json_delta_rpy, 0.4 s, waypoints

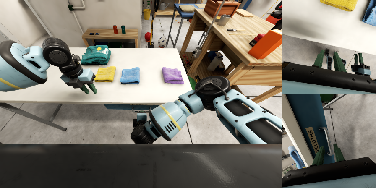R 411 -5 754, 73 0 -68, -68 0 -73, 30. L 469 252 924, 0 -8 -100, 1 -100 8, 30. Base. Head 0 55. Camera 185 0 1303, 57 0 -82, 0 -100 0

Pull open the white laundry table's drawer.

{"right": {"position": {"x": 15.2, "y": 2.7, "z": -14.5}, "rotation": {"roll": 0.0, "pitch": -0.6, "yaw": -0.1}}, "left": {"position": {"x": -0.1, "y": 0.2, "z": 0.0}}, "base": {"forward": 0.3, "left": -0.1, "turn_left": 0.0}}
